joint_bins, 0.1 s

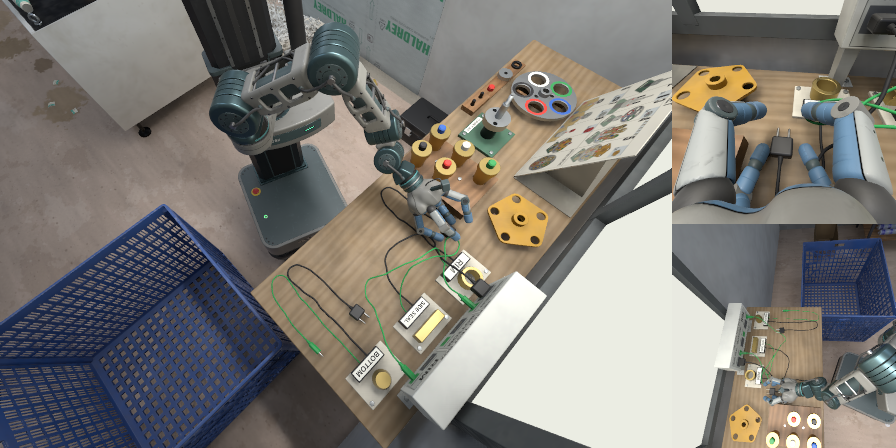R joints 28 -88 52 105 34 -30 171, 630 326 47, 79 40 -47, 2 -78 -63, 69, tips 0 -44 158, 44 0 157, 0 44 158, -43 0 157. Torso joints 565. Base. Camera 798 -79 834, -36 14 -92, 41 91 -2

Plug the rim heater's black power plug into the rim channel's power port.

129 126 130 126 131 130 132 85 128 130 128 126 128 128 128 126 128 130 128 128 128 128 128 128
